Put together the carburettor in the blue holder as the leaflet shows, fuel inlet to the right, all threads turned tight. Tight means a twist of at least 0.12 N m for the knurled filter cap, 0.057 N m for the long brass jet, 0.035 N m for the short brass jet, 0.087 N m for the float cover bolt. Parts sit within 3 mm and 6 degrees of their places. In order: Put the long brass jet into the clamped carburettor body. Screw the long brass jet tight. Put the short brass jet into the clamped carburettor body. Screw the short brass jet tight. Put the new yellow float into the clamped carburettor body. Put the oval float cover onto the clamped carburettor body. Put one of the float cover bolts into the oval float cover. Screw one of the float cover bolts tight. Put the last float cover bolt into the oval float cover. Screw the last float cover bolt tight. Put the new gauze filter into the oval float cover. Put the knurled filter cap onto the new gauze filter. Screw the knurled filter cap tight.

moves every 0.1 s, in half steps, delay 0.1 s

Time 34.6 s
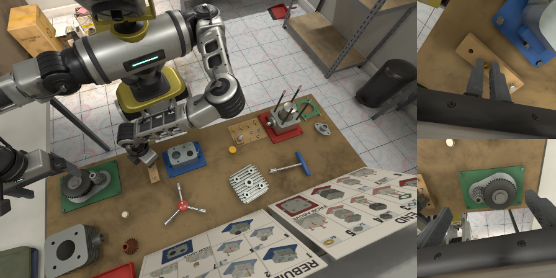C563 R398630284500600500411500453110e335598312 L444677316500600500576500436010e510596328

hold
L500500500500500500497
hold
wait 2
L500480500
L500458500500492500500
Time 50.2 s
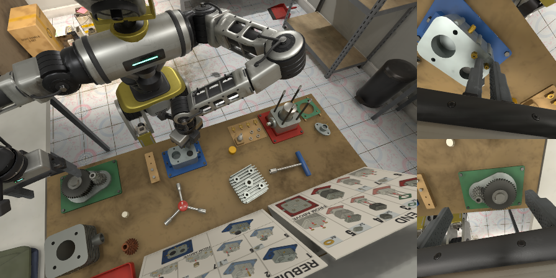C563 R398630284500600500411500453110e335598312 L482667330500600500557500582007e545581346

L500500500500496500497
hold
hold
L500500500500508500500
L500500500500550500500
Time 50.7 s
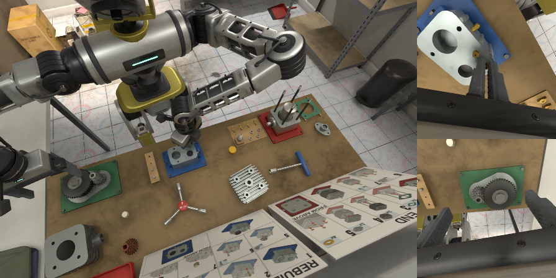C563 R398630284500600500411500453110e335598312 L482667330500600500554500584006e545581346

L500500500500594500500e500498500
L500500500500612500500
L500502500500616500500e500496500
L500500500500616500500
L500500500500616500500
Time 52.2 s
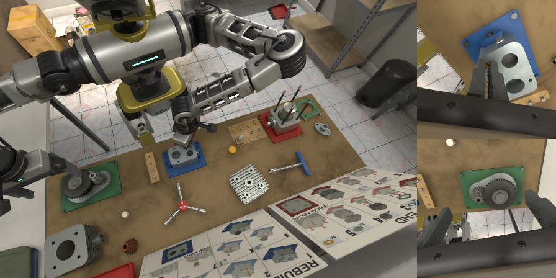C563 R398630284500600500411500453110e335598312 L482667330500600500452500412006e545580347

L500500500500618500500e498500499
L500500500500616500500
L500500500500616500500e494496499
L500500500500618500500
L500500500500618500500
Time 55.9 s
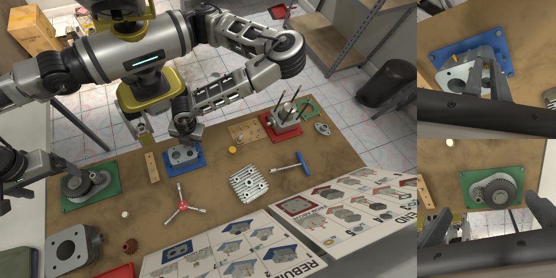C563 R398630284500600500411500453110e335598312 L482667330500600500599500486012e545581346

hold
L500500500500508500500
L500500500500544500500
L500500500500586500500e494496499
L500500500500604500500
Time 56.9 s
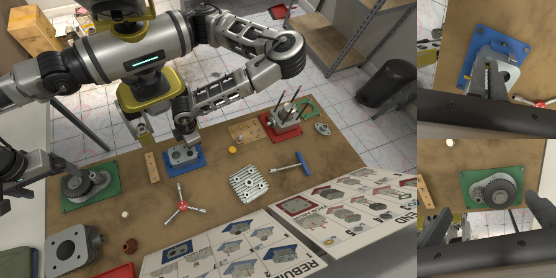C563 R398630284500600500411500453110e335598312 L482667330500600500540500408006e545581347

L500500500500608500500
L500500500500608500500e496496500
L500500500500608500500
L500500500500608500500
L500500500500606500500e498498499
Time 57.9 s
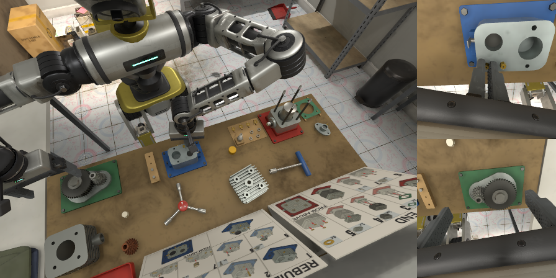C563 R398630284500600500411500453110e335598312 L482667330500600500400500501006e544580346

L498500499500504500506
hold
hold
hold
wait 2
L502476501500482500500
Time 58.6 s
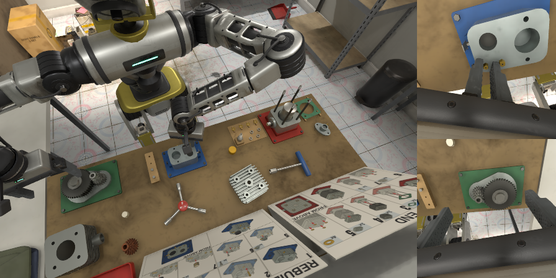C563 R398630284500600500411500453110e335598312 L482667330500600500401500512012e544580346

L509456500500462500534
L534464500500434500500
L559484500500410500500e543482550
L577496500500398500500e549488560
L581498501500396500500e549496565
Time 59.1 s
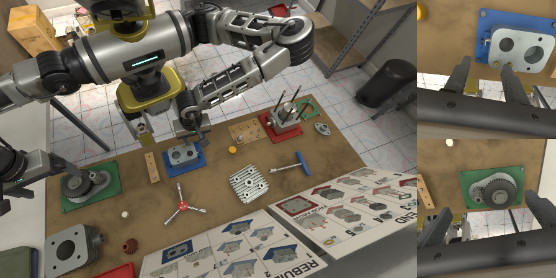C563 R398630284500600500411500453110e335598312 L489661330500600500406500466046e550576354

L581500501500396500500e546500566
L581500501500396500500e540502565
L582500499501398498500e533502561
L580502500501398498500e530504559
L568512500500398500500e524516549
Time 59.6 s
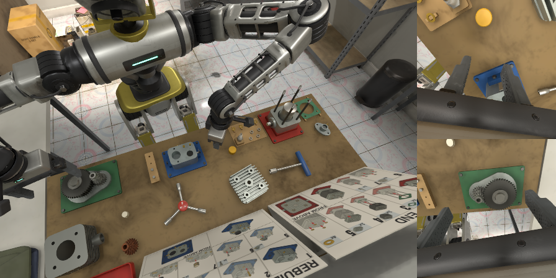C563 R398630284500600500411500453110e335598312 L511660330500600500476500403046e562575372

L555526500500398500500e525536538
L531548501501404498500
L512560499501414498500
L500554500500446500500e502538488
L500538500500478500500e505538496
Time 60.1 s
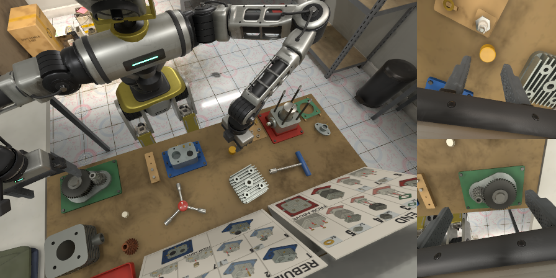C563 R398630284500600500411500453110e335598312 L523670330500600500562500421046e567584378

L500518500e504524500
L500506500
L500500500498500499500
hold
hold
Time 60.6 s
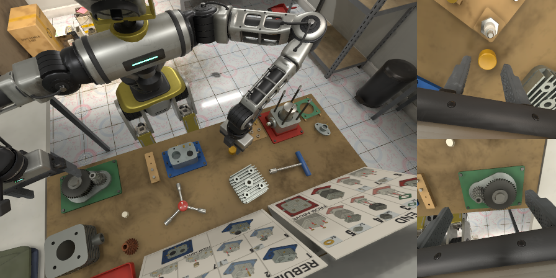C563 R398630284500600500411500453110e335598312 L523675330500600500570500428046e568589378

L501510498
L502520496
L501522498
L500518500
L500510500
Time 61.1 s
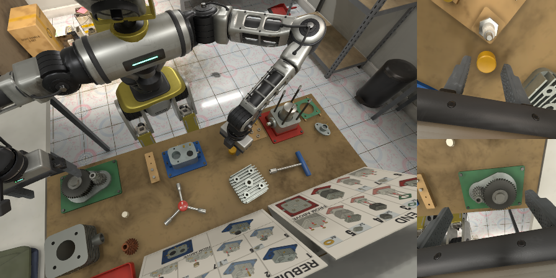C563 R398630284500600500411500453110e335598312 L523678330500600500569500428046e567591377

L500504500
hold
L500500500500500500496
hold
L500500500500500500496
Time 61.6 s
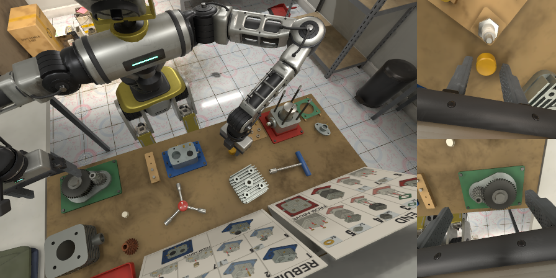C563 R398630284500600500411500453110e335598312 L523679330500600500569500428042e567591376

hold
L500500500500500500496
hold
L500500500500500500496
hold
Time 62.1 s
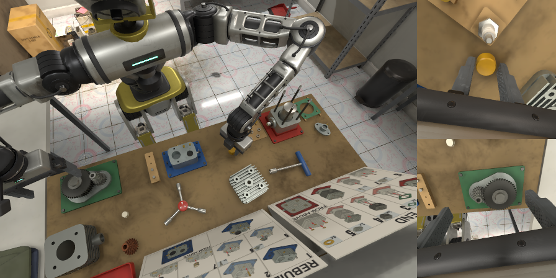C563 R398630284500600500411500453110e335598312 L523679330500600500570500428030e567591376

L500500500500500500496
hold
L500500500500500500496
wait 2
L500478500500496500500
L498452499500490500500
L497424501500478500500
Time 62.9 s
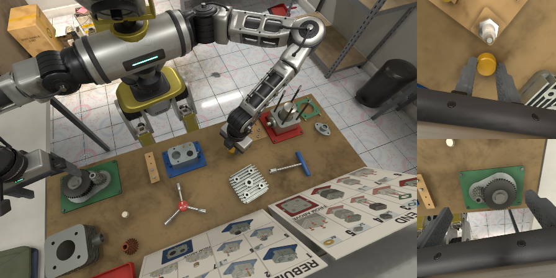C563 R398630284500600500411500453110e335598312 L523678330500600500570500429029e567591377

L491410500502466501500e498454517
L461418493502458501500e485452485
L426440485500452500500
L401468481500452500500
L391490480500456500500
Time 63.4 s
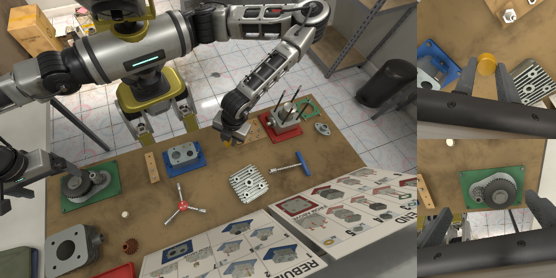C563 R398630284500600500411500453110e335598312 L515658328500600500589500455029e565580375

L387500478500458500500e433484401
L387500478499458502500e425486407
L387500478499458502500e420490416
L392502481499460502500
L409508483499464502500
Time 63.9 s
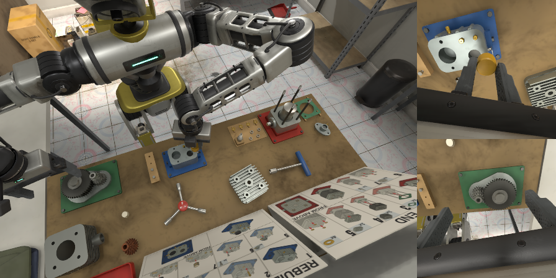C563 R398630284500600500411500453110e335597312 L484656323501600500600499494029e546576349

L431514488499470502500
L464522492499482502500
L490526497
L500518500
L502506501500500500500
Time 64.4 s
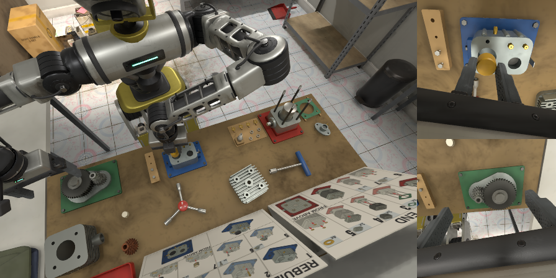C563 R398630284500600500411500453110e335598312 L469661320500600500599500515029e533579339

hold
hold
L500510500
L500518500
L500520500
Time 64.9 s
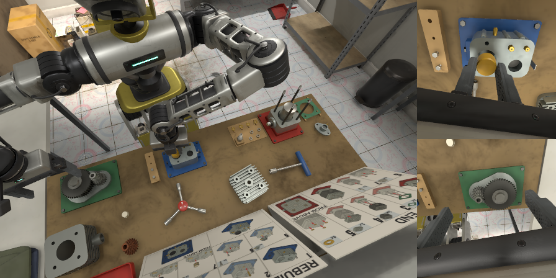C563 R398630284500600500411500453110e335598312 L469664320500600500599500515029e533580339

L500518500
L500518500
L500516500
L500510500
hold
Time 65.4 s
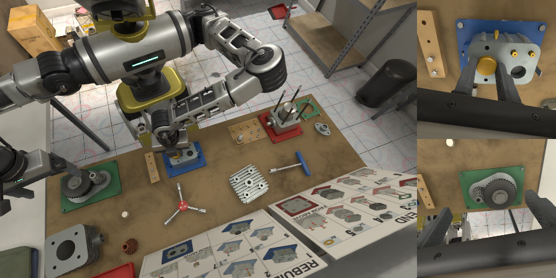C563 R398630284500600500411500453110e335598312 L469668320500600500599500515029e533583338

hold
hold
L500500500500500500510
L500500500500500500509
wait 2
L500484500500498500500e496484503
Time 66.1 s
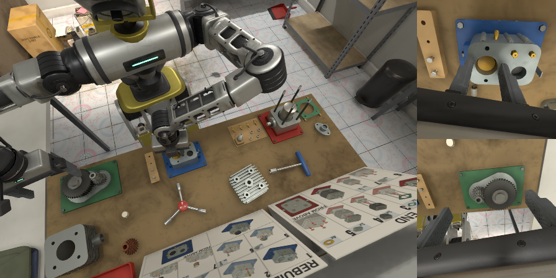C563 R398630284500600500411500453110e335598312 L469668320500600500599500515038e533583338

L500458500500496500500
L518438501500488500505
L552430505500478500500
L582436508500472500500
L604446510500470500500
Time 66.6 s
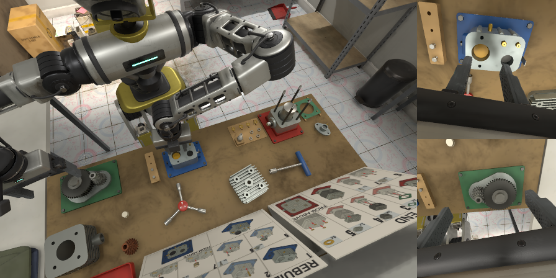C563 R398630284500600500411500453110e335598312 L474656320500600500597500525043e538575343

L614456511503470499500e579478590
L617458510503470499500
L618458509501470498500
L620458510501468498500
L619458511501468498500
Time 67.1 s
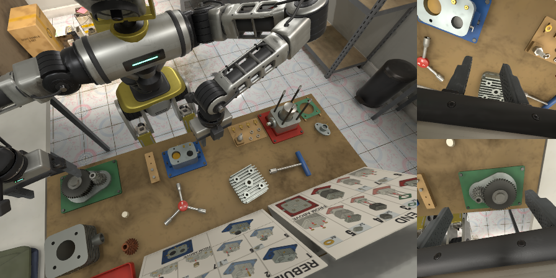C563 R398630284500600500411500453110e335598312 L508642323500600500585500553043e561571373

L619458511501470498500e533504590
L620458510500470500500e523504580
L618456509500470500500
L620458510501470498500
L620464512501468498500
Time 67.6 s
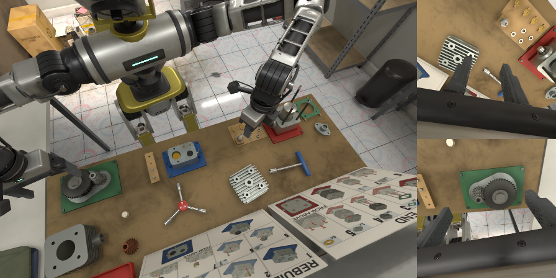C563 R398630284500600500411500453110e335598312 L536631326499600499568501573043e567573392

L622470518501468498500
L624478523501468498500e504510539
L623488529501470498500e503510533
L622496536501470498500e503514529
L622502538502468496500e502514526
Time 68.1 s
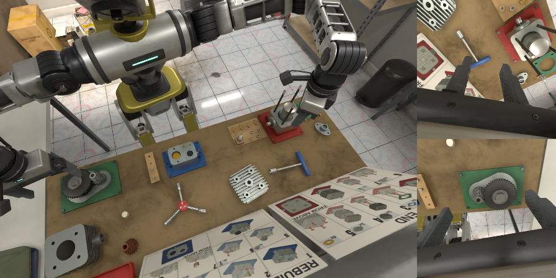C563 R398630284500600500411500453110e335598312 L569624332499600499544501590043e569577404

L622502538502468496500
L621504540501470498500
L621506540501470498500
L615520539501466498500
L602544539501464498500e502510483
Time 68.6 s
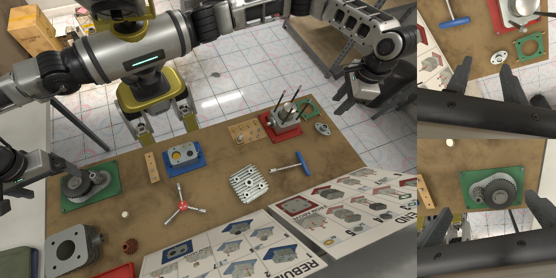C563 R398630284500600500411500453110e335598312 L601625343499600500516500599043e570580407

L578576537502464496500e503518495
L545602531502464496500
L520620527499466497500
L507624522499468497500
L503616515501472498500
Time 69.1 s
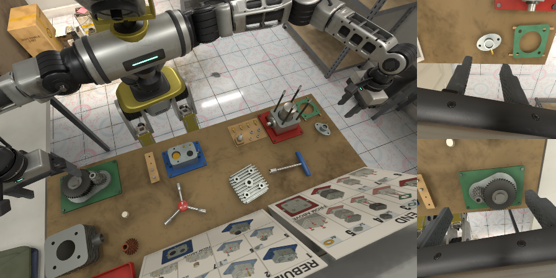C563 R398630284500600500411500453110e335598312 L618646352499600500483500599043e571587406

L502602505500476500500
L500580500498482499500
L500554500
L500530500500498500500
hold
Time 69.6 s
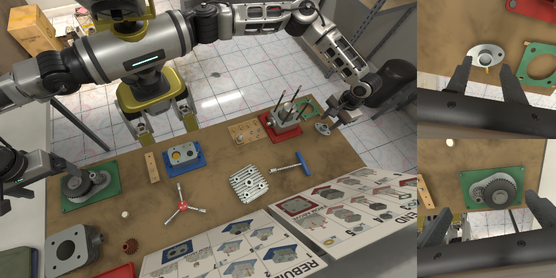C563 R398630284500600500411500453110e335598312 L619671354500600500464500593043e572595405

hold
L500500500
hold
L502508501
L504520500
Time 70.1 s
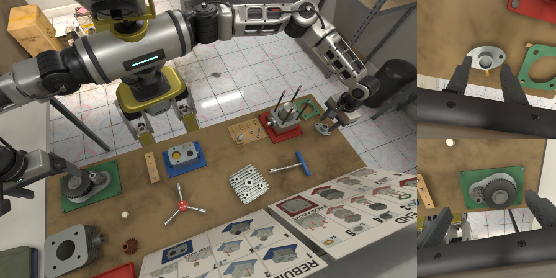C563 R398630284500600500411500453110e335598312 L619673354500600500464500593043e572596404

L504526500
L503526499
L500518500
hold
hold
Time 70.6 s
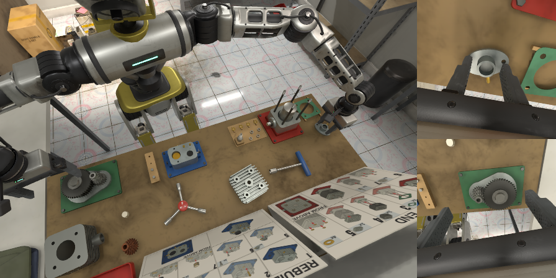C563 R398630284500600500411500453110e335598312 L619678354500600500464500593043e572598402

L502500501500500500460
L500500500500500500460
L500500500500500500460
L500500500500500500490
L500500500500500500490
L500500500500500500490
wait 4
L500474500500506500500
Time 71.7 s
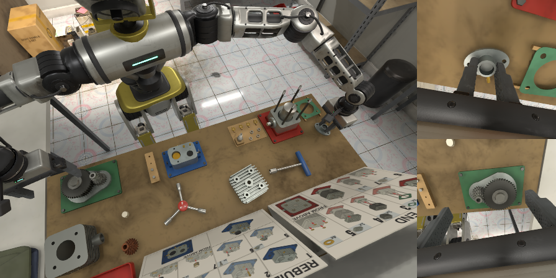C563 R398630284500600500411500453110e335598312 L619678354500600500464500593026e572598402

L501444498500516500500
L499412497500532500500
L499394497500548500500
L498380495500556500500e499466511
L495376488500558500500e497462501
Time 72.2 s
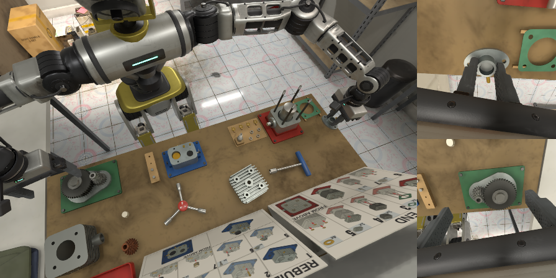C563 R398630284500600500411500453110e335598312 L620661354500600500487500599026e572593406

L491376479500560500500e495458488
L481382472502564501500
L454402464502568501500
L422426458500572500500
L399458460500570500500
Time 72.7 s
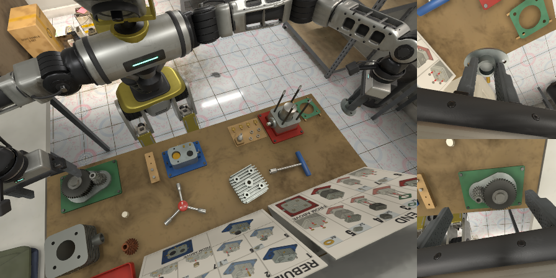C563 R398630284500600500411500453110e335598312 L614630348500600500544500590026e571583405

L386484459500564500500
L381498459499560502500e498492508
L379500460501558503500
L377498459501558503500
L377502459501560503500
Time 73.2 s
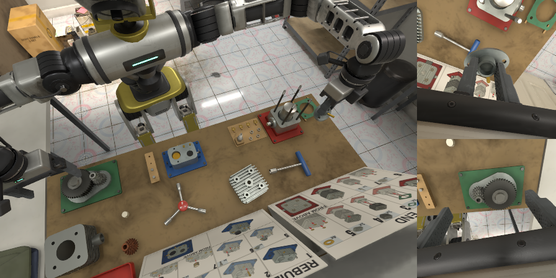C563 R398630284500600500411500453110e335598312 L581624336501600500590499543026e570580405

L377508463499560502500e496484469
L377514468499560502500
L377522475501560503500
L377532480501560503500
L376538486499560502500e492490448
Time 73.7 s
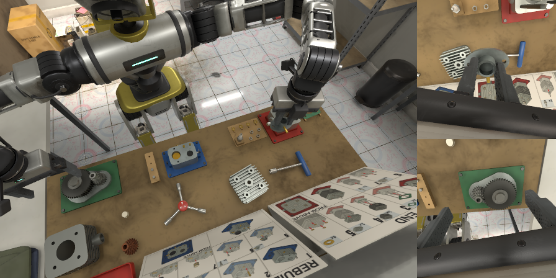C563 R398630284500600500411500453110e335598312 L548627327501600500599499488026e569577394

L377540488499560502500e486488438
L379542489501558503500e481492426
L380542488501558503500e475496416
L380542488501558503500e469498411
L377542488499560502500e459504403
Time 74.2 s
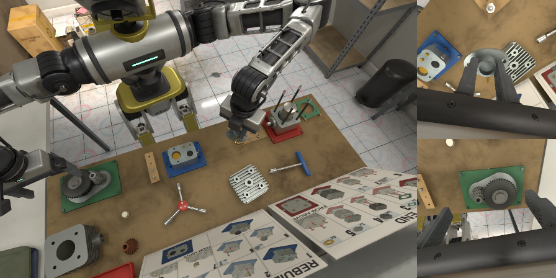C563 R398630284500600500411500453110e335598312 L519637324501600500581499441026e565575379

L377542488499560502500e447508399
L379542489501558503500e436512400
L379542489501558503500e427516404
L381542489499558502500e419522409
L398546491499554502500e423526424
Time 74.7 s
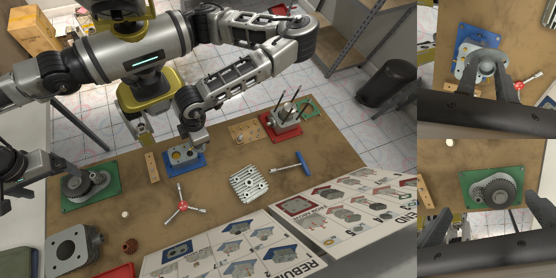C563 R398630284500600500411500453110e335598312 L486648321501600500537500407026e549577352

L422548492501548503500
L457546495501530503500
L486540497499512502500
L498524499
hold
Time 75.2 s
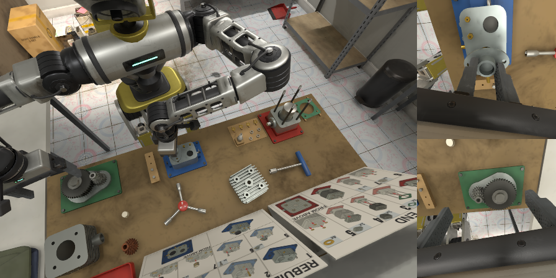C563 R398630284500600500411500453110e335598312 L469660320500600500502500400026e536584339

L500500500500500500500
hold
hold
L500508500
L500514500
L500518500
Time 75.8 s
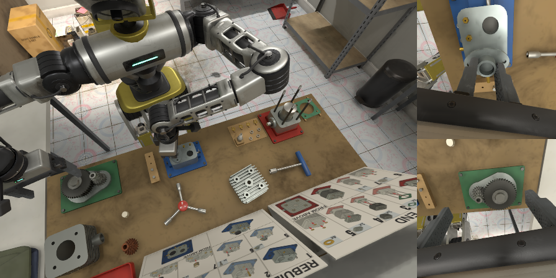C563 R398630284500600500411500453110e335598312 L469662320500600500502500400026e536585339

L500516500
hold
L500502500
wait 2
L500502500500500500510
hold
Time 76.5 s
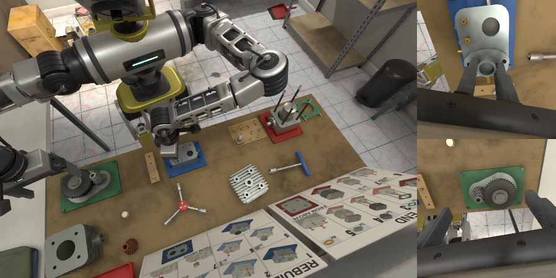C563 R398630284500600500411500453110e335598312 L469664320500600500502500400026e536587338

hold
hold
L498488499500506500500
L492466498500514500500
L470462488500538500484
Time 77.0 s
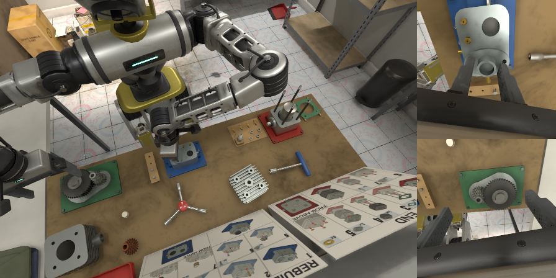C563 R398630284500600500411500453110e335598312 L469664320500600500500500400036e536587338

L433480473500574500500
L408500464500600500500e413512458
L404508462500608500500e407518462
L425526471500604500500e422528472
L458554485500594500500
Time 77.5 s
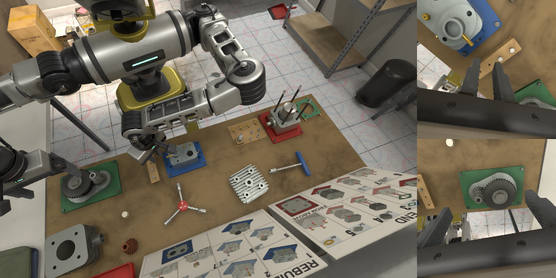C563 R398630284500600500411500453110e335597312 L449660312500600501429500430020e516589330

L485564494499570502500
L498552499497536501500
L500532500497512501500
L500514500
L501504498500500500500
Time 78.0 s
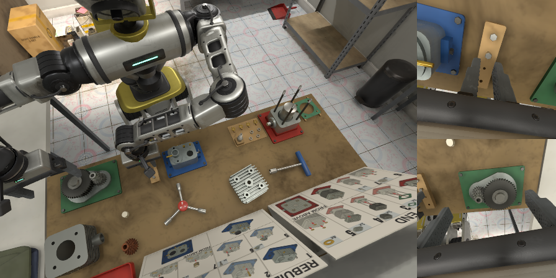C563 R398630284500600500411500453110e335598312 L446672311500600500406500465020e513596329

hold
hold
L500508500
L500518500
L500520500
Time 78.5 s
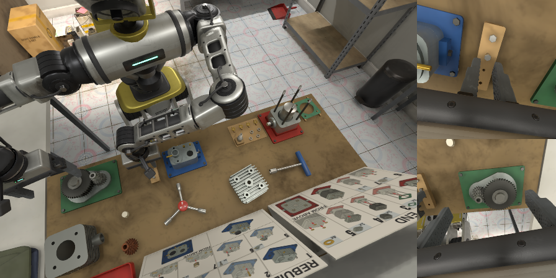C563 R398630284500600500411500453110e335598312 L446673311500600500406500466020e513597329

L498516499
L500510500
L500504500
hold
L500500500500502500492
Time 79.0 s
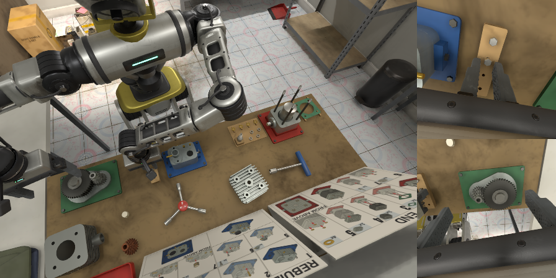C563 R398630284500600500411500453110e335598312 L446677311500600500406500465020e512599329

hold
L500500500500500500496
hold
L500500500500500500497
hold
L500500500500500500497
L500500500500500500497
L500500500500500500497
L500496500500500500497
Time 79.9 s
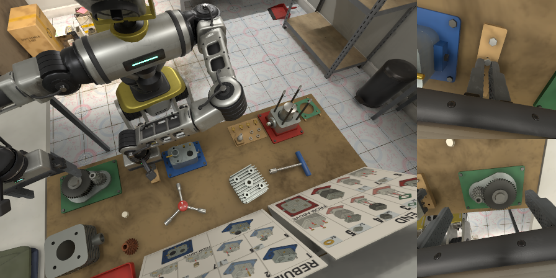C563 R398630284500600500411500453110e335598312 L446677311500600500406500466009e512599329

L500480500500500500497
L500462500500496500497
L500442500500478500497e504460502
L504428502500454500497
L518422514500432500500
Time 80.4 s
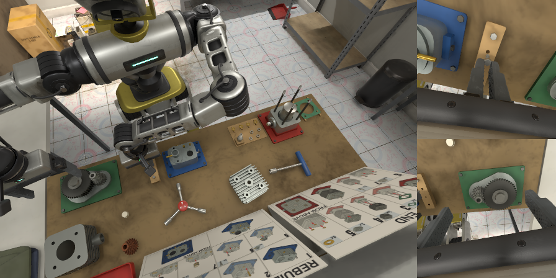C563 R398630284500600500412500453110e335598312 L446667311500600500410500455009e513594329

L538428531500416500500
L559456550500414500500
L575486563502420501500e577470534
L571504558503432499500
L553512544503446499500
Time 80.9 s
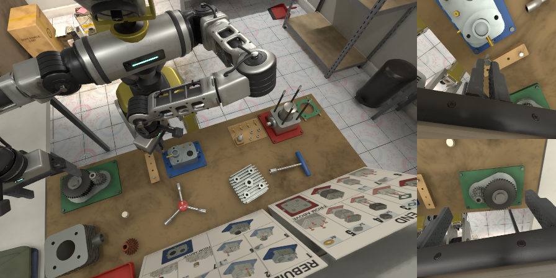C563 R398630284500600500411500453110e335598312 L460655322499600499463499407009e527583335

L528522524501468498500
L510524507500488500500
L502518501
L500506500500500500497
L500500500500500500497
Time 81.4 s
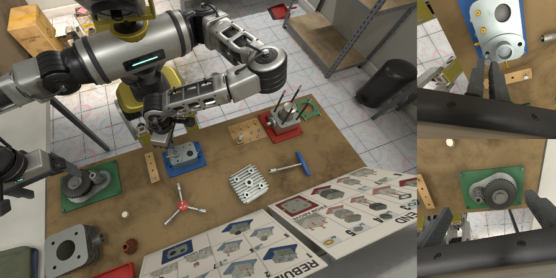C563 R398630284500600500411500453110e335598312 L465659326500600500483500401009e534584338

L500500500500500500497
L500500500500500500497
L500500500500500500497
L500500500500500500497
L500500500500500500497
L500500500500500500497
L500502500500500500497
L500506500500500500497
L500510500500500500497
L500512500500500500497
L500512500500500500497
